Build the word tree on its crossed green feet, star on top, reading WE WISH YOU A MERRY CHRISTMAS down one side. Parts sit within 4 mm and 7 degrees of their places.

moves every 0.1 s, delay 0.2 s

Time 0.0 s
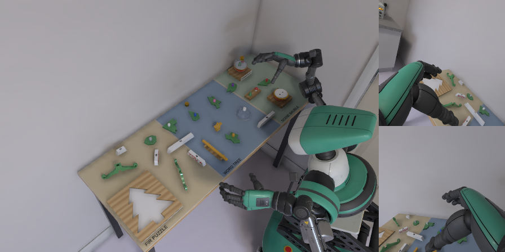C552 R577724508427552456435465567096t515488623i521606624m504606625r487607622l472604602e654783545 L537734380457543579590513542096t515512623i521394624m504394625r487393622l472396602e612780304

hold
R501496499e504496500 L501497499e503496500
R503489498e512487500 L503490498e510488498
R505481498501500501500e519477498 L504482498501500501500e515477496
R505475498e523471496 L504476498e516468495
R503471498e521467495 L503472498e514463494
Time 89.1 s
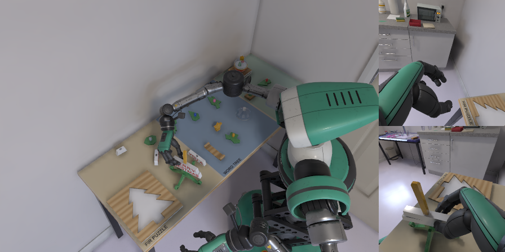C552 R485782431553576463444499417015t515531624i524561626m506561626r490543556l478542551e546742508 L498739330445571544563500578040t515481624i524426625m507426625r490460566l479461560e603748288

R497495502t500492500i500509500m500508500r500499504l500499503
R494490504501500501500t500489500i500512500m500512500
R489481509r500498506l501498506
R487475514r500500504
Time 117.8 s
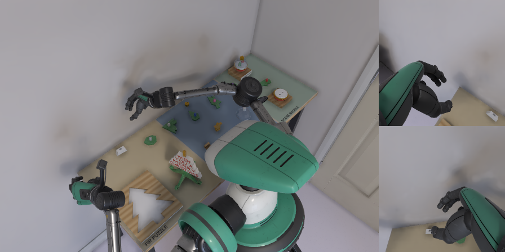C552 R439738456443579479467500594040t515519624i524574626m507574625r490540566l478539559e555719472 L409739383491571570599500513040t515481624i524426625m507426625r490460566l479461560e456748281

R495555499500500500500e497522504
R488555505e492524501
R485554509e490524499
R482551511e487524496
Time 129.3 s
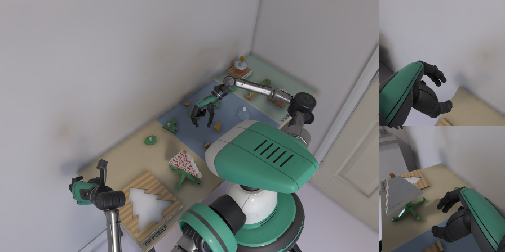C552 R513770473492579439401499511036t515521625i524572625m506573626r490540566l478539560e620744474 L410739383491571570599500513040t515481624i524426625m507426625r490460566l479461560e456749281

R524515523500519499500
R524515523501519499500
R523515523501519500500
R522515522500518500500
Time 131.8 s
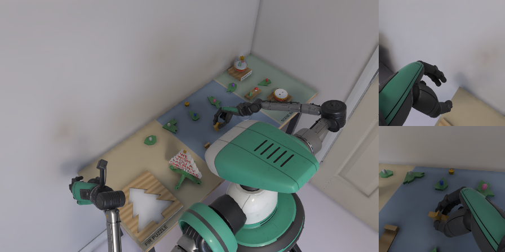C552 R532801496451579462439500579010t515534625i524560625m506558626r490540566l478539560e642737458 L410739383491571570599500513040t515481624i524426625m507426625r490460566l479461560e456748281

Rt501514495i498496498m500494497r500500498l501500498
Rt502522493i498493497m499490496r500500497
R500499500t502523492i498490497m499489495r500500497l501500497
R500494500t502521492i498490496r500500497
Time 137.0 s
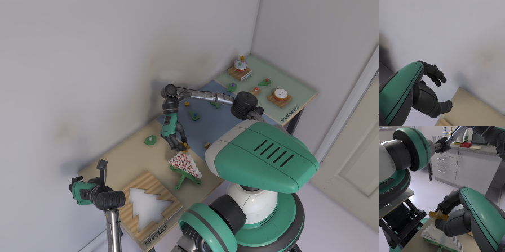C552 R491751427552578465452493413006t514536624i523558625m506557626r490543556l478542551e554742474 L409739383491571570599500513040t515481624i524426625m507426625r490460566l479461560e456748281

R500502499
hold
hold
hold
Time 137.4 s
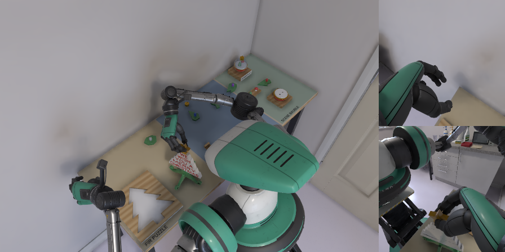C552 R491752427552578466453493412006t515536624i523558625m506557626r490543556l478542551e554742474 L410739383491571570599500513040t515481624i524426625m507426625r490460566l479461560e456748281

Rt501515495i499492497m500491496
R500500500500500499500t500505499i500497499m500497499
Rt500499500i500501500m500501500
Ri500501500
R501500500499500500500t500499500i499502500m500502500
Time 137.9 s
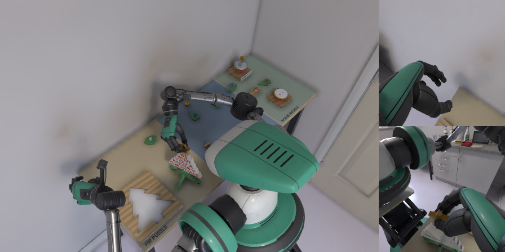C552 R491752427553578466452494412009t515535625i524559625m506558626r490543556l478542551e554742474 L410739383491571570599500513040t515481624i524426625m507426625r490460566l479461560e456748281

R500500501t500498500i500502500m500502500
R498496502500500500500t500495500i500506500m500507500r500499501l500499501
R495491504501500501500t500489500i500510500m500511500r500500503l501497503
R490483507t500489500i500510500m500511500r500499504l501497504
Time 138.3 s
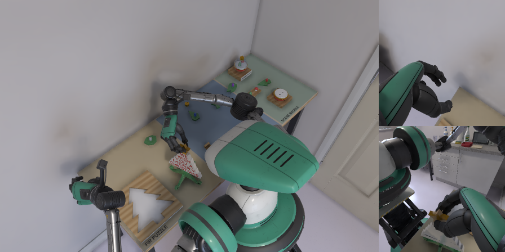C552 R491752428553578465453493412015t515532625i523562626m506562626r490543556l478542551e553742474 L410739383491571570599500513040t515481624i524426625m507426625r490460566l479461560e456748281

R487476510r500498507l501499505
R495468510l500500503
R508464508r500500503l500500502e502481500
R524466504r500500502l500500502e516485508
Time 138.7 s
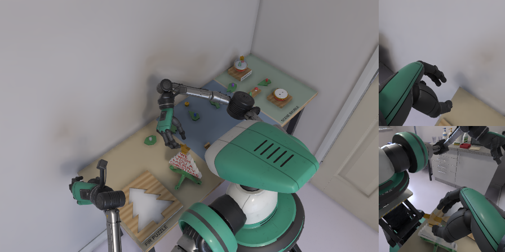C552 R487743431552578466452493412036t515521625i523572626m506572626r490541563l478539556e549737471 L409740383491571570599500513040t515481624i524426625m507426625r490460566l479461560e456748281

R534471500e524491512
R532480499l501500502
R524486498r500499501
R512493499
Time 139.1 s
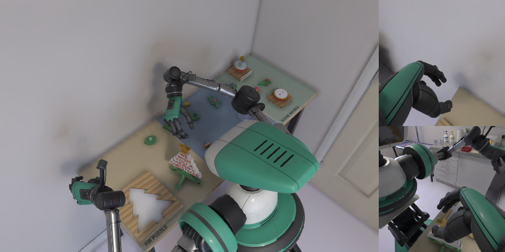C552 R498730432552579466452493412036t515521625i523572626m506572626r490541565l478539558e557732475 L410739383491571570599500513040t515481624i524426625m507426625r490460566l479461560e456748281

Rl500500501
R500500500
hold
hold
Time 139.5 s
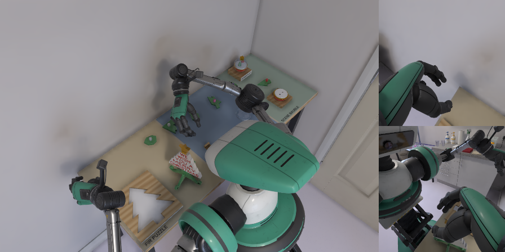C552 R501729432552578466452493412036t515521625i523572626m506572626r490540566l479539560e559732476 L409740383491571570599500513040t515481624i524426625m507426625r490460566l479461560e457748281

hold
hold
hold
hold
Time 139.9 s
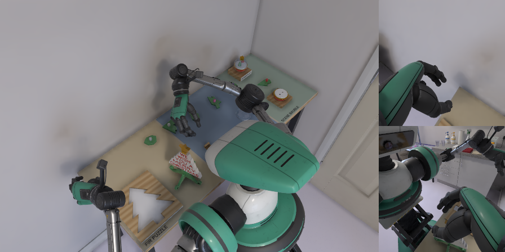C552 R501729432552578466453493412036t515521625i523572626m506572626r490540566l479539560e559732476 L410739383491571570599500513040t515481624i524426625m507426625r490460566l479461560e456748281

hold
hold
hold
hold
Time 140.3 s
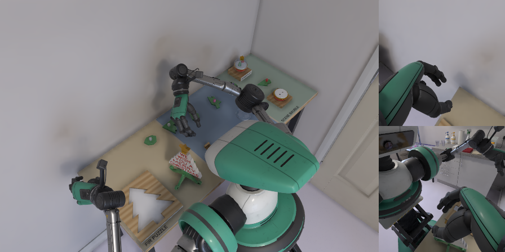C552 R501729432552578466453493412036t515521625i523572626m506572626r490540566l479539560e559732476 L409739383491571570599500513040t515481624i524426625m507426625r490460566l479461560e456748281

done
